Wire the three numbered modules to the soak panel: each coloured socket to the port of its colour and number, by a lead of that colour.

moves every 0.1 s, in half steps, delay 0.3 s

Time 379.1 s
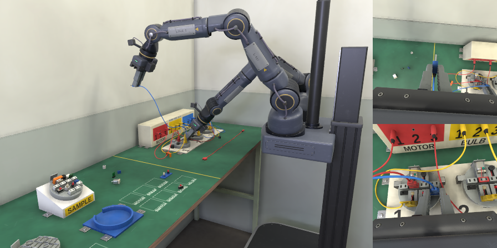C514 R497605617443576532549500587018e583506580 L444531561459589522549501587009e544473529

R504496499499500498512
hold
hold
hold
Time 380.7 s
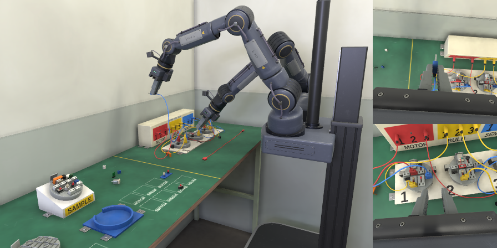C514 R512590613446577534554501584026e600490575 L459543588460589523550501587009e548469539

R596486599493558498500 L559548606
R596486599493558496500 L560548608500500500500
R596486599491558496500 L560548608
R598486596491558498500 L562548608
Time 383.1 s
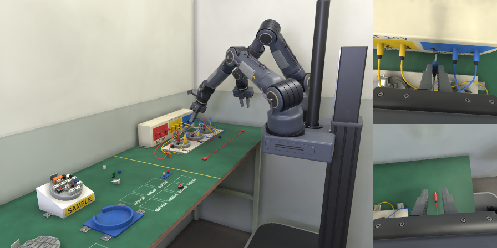C514 R585578683522589539587500451026e593477603 L504599678460589522550501587009e559503607

hold
L501500498
hold
hold
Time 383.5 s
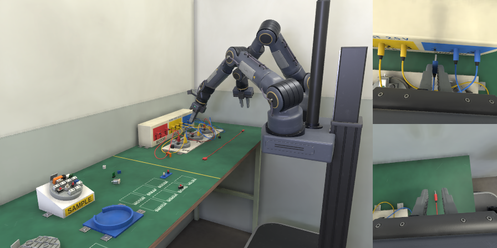C514 R585579683522589540587500451026e593477603 L503599678460589522550501587009e558503607

L496498499
L490498501
L486500504499500498500
L485500506
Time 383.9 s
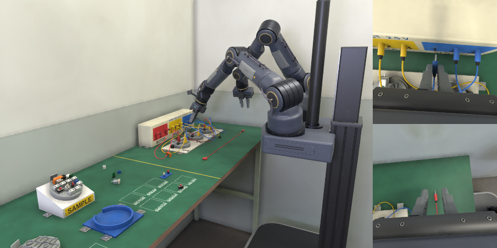C514 R585579683522589539587500451026e593477603 L503599677460589522550501587009e558503607

L483498507
L483496507
L480496511
L476498512
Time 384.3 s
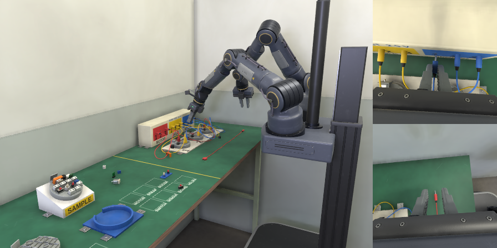C514 R585579683522589539587500451026e593477603 L500599679461589522550501587009e556506607

L478498512
L478498512
L482498509
L484498508
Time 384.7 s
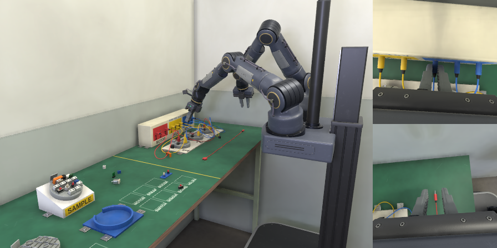C514 R585578683522589540587500451026e593477603 L497599680462590521550501587009e554510607

L492498502
L501500498
L505500497
hold
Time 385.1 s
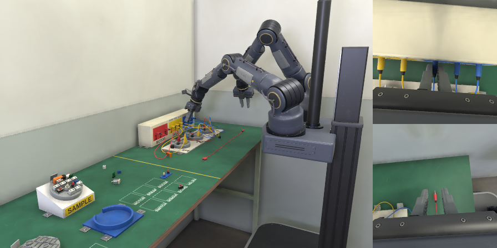C514 R585578683522589540587500451026e593477603 L497599680462590521550501587009e553511607

hold
L503498497500500500512
R501498498
hold
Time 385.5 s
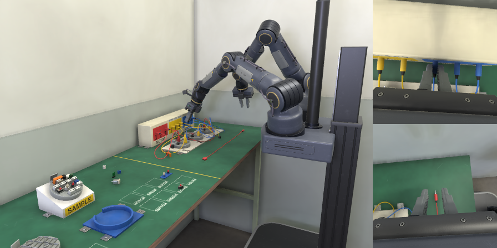C514 R585579683522589539587500451026e593477603 L497599680460589522550501587009e554509607

hold
hold
hold
R499502498 L501496498
R498512494 L505488497
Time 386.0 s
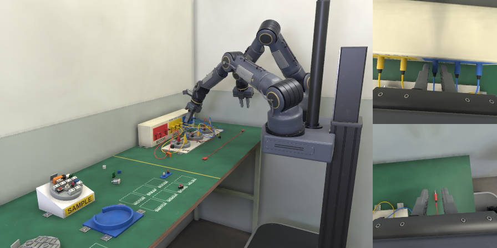C514 R585579683522589540587500451026e593477603 L497599680461589522550501587021e554509607

R497526488 L511474493
R493550483 L517454487
R491560482 L523444484500502500500
R494540487 L516460490e497470480
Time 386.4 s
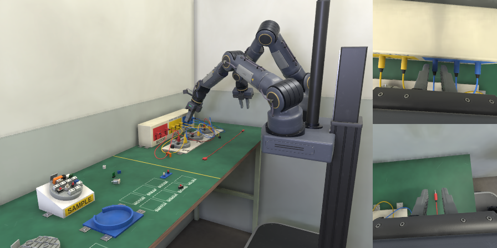C514 R584580683522589539587500451026e592477603 L498598680461589522550501587021e554508607

R498514494 Le481494484
R499504498 L502498493498500499512e478504487
R499526496 L511484472491506498500e484482477
R498552494 L522474442482516496500e488458464
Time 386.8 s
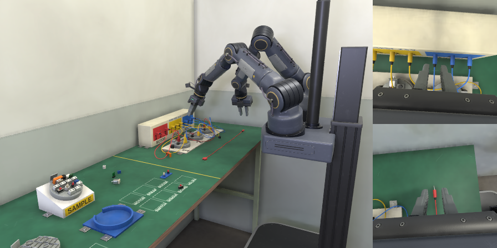C514 R583590680523589540587500451026e586483603 L501589678461589523551500586021e556499603

R499562496 L524482411473526493500e490450455
R499560496 L524498386464534489500e485458452
R501544498 L521508375458538488500
R501530498 L521510366453540488500
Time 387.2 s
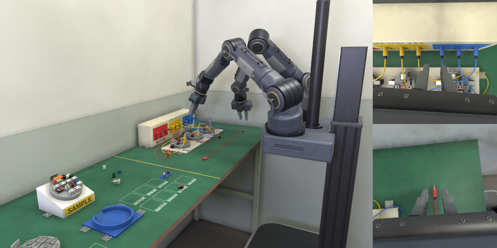C514 R582596679522589540587500451026e582486605 L503586672463591519556505583021e553495597

R501514498 L523510368453540488500
L522510366453540488500
L521510366455540487500
L518508365455540487500
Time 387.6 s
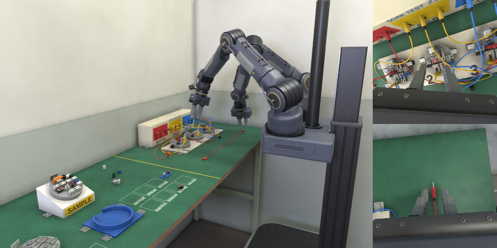C514 R582607679523589540587500451026e576493608 L508587642474597497579523557033e550486587

L519508367455540487500
L517508369453538488500
L517506369453538488500
L516504372455540487500
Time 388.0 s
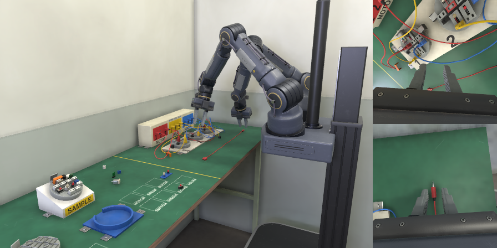C514 R582607679522589540587500451026e576493608 L513589614478593472594528521033e548481578

L516504372456540489500
L514506374456538489500
L513518399462532489500
L510534421466528490500
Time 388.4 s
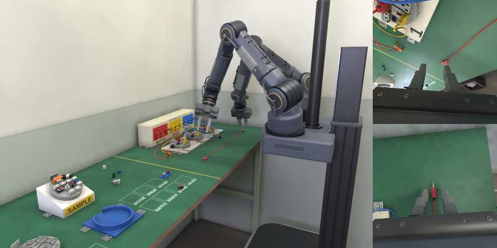C514 R582607679522589540587500451026e576493608 L516590586474582449597520484033e548478574

L506550453474522495500
L501560481482516496500
L501552496489510497500
L501536498493506498500
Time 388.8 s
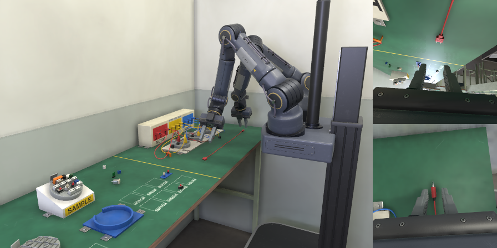C514 R582607679522589540587500451026e576493608 L518596565466569436590505458033e547481577

L502518499
hold
hold
hold
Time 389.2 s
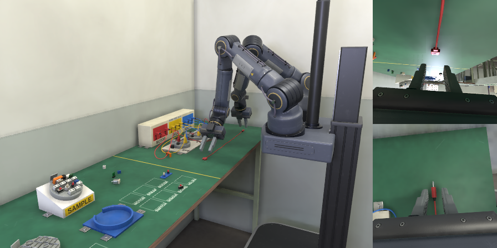C514 R582607679522589540587500451026e576493608 L518606564463564433587499451033e544491587

hold
hold
hold
L502498501
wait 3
R500510500500498500500 L499510496
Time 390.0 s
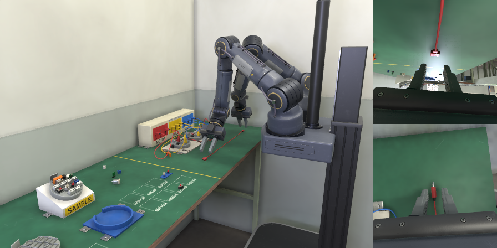C514 R582607679522589540587500451026e576493608 L518606564463564433587500451033e544492588

R498522501 L498522494
R496528501 L497530497501498502500
R496528501 L498532499
R500524500 L499526498
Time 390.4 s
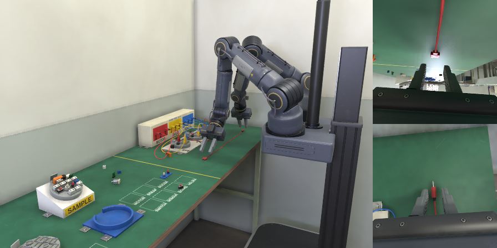C514 R582609679522589540587500451026e575494608 L518608564463564433587499451033e544493588

R502514499 L501514498
R501506498
L502504499
hold
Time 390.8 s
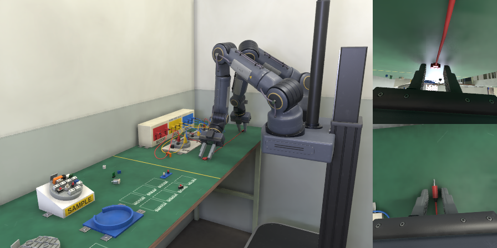C514 R581615679522589540587500451026e572498610 L517614564463564433588500452033e542499591

R501502498500500500474 L502504499502500499467
hold
hold
hold
hold
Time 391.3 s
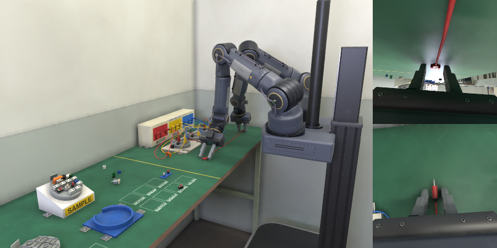C514 R581615679522589540587500451026e572499610 L517614564463564432588500452033e542499592

R500502500
hold
L498504501
hold
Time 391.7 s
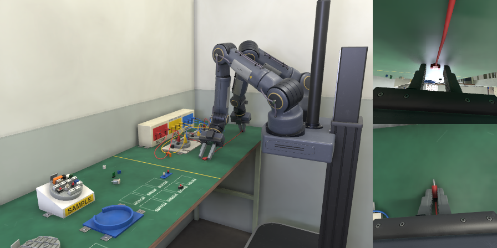C514 R581615679522589540587500451010e572499610 L517614563463564432588500452029e542499591

hold
R500488500 L499488502
R498468499 L499470504
R498440494 L505440503e510448466
R498418492500498500500 L508420506
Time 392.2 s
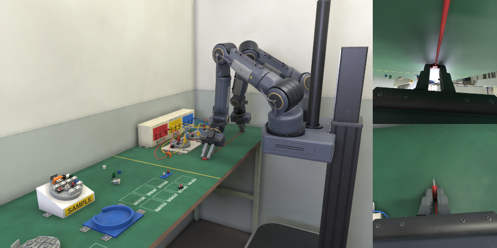C514 R581615679522589540587500451009e572499610 L517614563463564432588500452018e542499591

R491406498500492500500 L505416517507494502500
R481404507500484500500 L502422531516488504500
R466406521502470499500 L497442552531476508500
R451408534502458499500 L495460574545466513500
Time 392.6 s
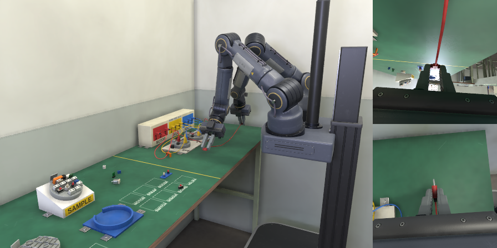C514 R580601678521589540588500453009e578491606 L518601565463565434588501452018e544489585

R443408542499450498500 L492470587552460515500
R441410544500446500500 L491474591554460517500
R439410545502444499500 L490476596558458518500
R439412543502446499500 L490476596558458518500
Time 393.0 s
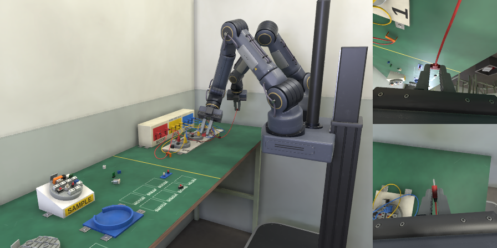C514 R573582682512589544596500472009e591478604 L517590576469576443594515469018e549477573

R437416542500446500500 L488478596558458516500
R438424539501446502500 L486484595558460516500
R438428541501444502500 L484490597560458517500
R440434541500444500500 L486494595560458517500
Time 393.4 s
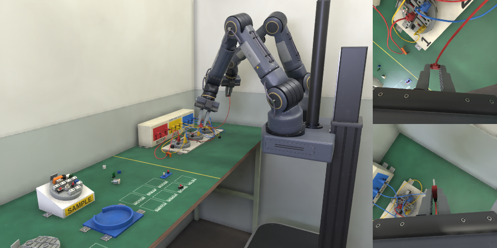C514 R558561693493589545598499517009e603466615 L514584599472592474593533515018e552472567

R440438539500446500500 L485496593558458516500
R439438537501446502500 L483498593558458516500
R441440536501446502500 L482502589556460516500
R447444535501450502500 L485506583552462517500
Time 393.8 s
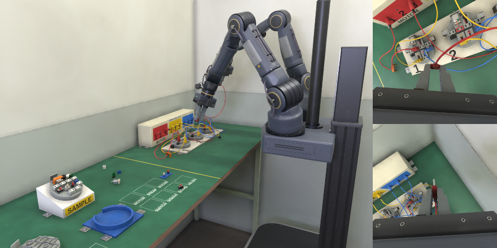C514 R544546702475589538583499556009e613461632 L511582620464593505577527557018e555470568

R461458525500460500500 L490524563541470514500
R477474514500474500500 L494542539525482510500
R486486504 L494562516514490505500
L497570503
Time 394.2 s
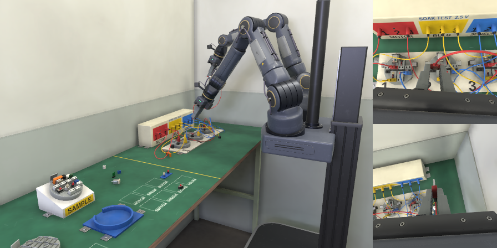C514 R532533710462589526556500583009e615462647 L507583639449581528554506584018e569473586

L499558496
R501498498 L501540496
R501498498500498500500 L503518497
hold
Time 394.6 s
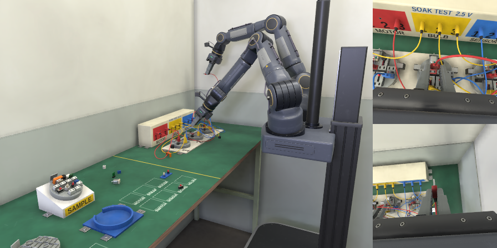C514 R529531712460589522549500587009e614464651 L506597643445577531549500587018e585489607

L501500496
hold
hold
hold
L501498496
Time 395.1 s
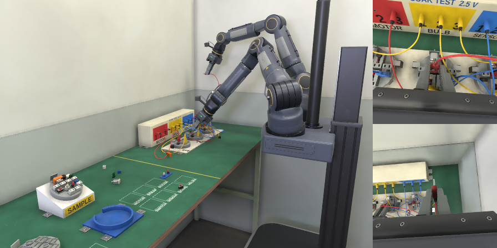C514 R529531712460589522548500587009e614464651 L506601643445577531549500587018e587495611

R501496496
hold
hold
hold
L499504496
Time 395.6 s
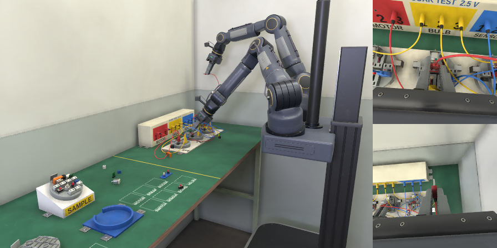C514 R529531711460589522548500587009e614464651 L506601643445577531549500587018e587495611

L499510496
L499512498
L501514498
L501516496
L501514496
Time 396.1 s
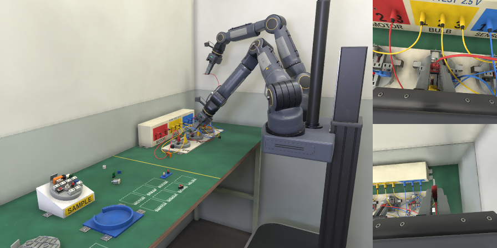C514 R529531711460589522548500587009e614464651 L506602642445577531549500587018e587496612

L501512498
L501514498
hold
L501512498
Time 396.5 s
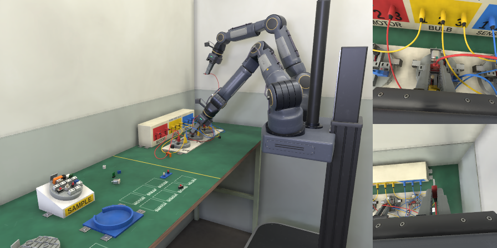C514 R529531711460589522548500587009e614464651 L506604642444577532549500587018e589500614

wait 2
L501516496
L501522496
L501520496
R501498498 L503516495
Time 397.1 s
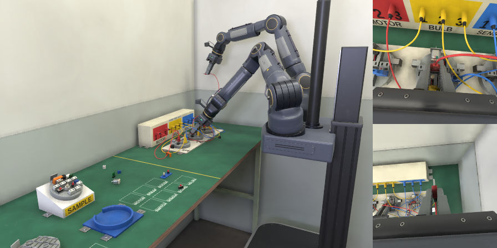C514 R529531711460589522548500587009e614464651 L506605642444576531549500587018e589501614

L501506498
L501496498
hold
L501494498
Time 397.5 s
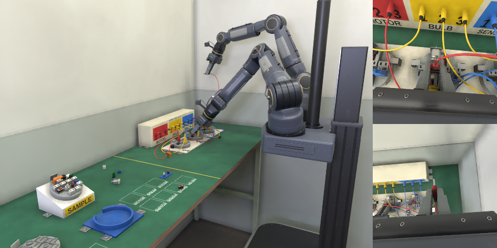C514 R529531711460589522548500587009e614464651 L506606642444576532549500587018e590502615

hold
hold
L501494498501502502512
hold
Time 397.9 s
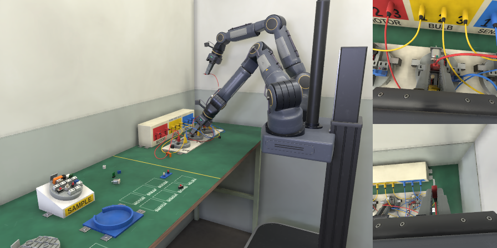C514 R529531712460589522548500587009e614464651 L506606643445577531549500587018e588500614

hold
L501498496
R498500494 L501500496
R491508482 L508492492
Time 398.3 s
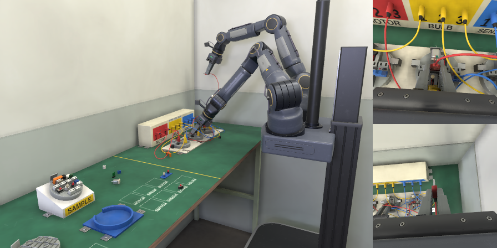C514 R529531712460589522548500587009e614464651 L506605643445577531549500587026e588500614

R483518465 L520478489
R468530440499500502500 L534460481
R454542421495500503500 L544450472e537450469
R446550407495500503500 L546444461499498498500e530438457
